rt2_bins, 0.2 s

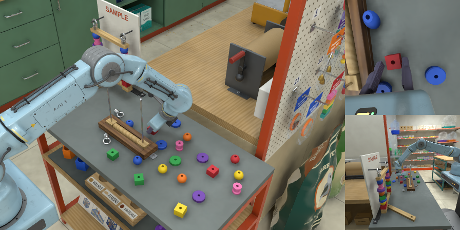R 671 -26 29, -7 49 -87, 99 15 0, 42. Camera -66 -765 963, 57 51 -65, 68 -73 2

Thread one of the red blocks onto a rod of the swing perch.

0 126 130 121 128 128 128 106
